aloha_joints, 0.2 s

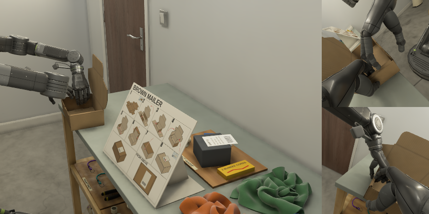R joints 72 12 -103 112 11 -84 114, 418 91 899, 26 27 -92, 96 0 27, 68, tips 15 5 124, 21 89 126, 4 89 125, -12 89 122, -27 88 109. L joints 73 31 -86 70 113 -63 -71, 502 97 861, 0 0 -100, 17 99 0, 3, tips 15 -40 122, 20 -58 125, 4 -58 124, -13 -57 121, -27 -56 109. Torso joints 327. Base. Camera 50 -1635 1571, 43 81 -39, 88 -47 -1
[1.272, 0.535, -1.508, 1.224, 1.964, -1.104, -1.243, 0.04, 0.015, -0.040, 0.122, 0.020, -0.058, 0.125, 0.004, -0.058, 0.124, -0.013, -0.057, 0.121, -0.027, -0.056, 0.109, 1.256, 0.208, -1.795, 1.957, 0.186, -1.474, 1.997, 0.71, 0.015, 0.005, 0.124, 0.021, 0.089, 0.126, 0.004, 0.089, 0.125, -0.012, 0.089, 0.122, -0.027, 0.088, 0.109, 0.327, 0.000, 0.000, 0.000]

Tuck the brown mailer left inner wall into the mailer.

[1.270, 0.533, -1.509, 1.218, 1.963, -1.104, -1.245, 0.00, 0.018, -0.066, 0.110, 0.020, -0.041, 0.118, 0.004, -0.049, 0.119, -0.012, -0.055, 0.120, -0.027, -0.056, 0.109, 1.226, 0.211, -1.814, 1.928, 0.149, -1.446, 2.007, 0.71, 0.015, 0.006, 0.124, 0.021, 0.089, 0.125, 0.004, 0.089, 0.126, -0.012, 0.089, 0.122, -0.027, 0.089, 0.109, 0.327, 0.000, 0.000, 0.000]
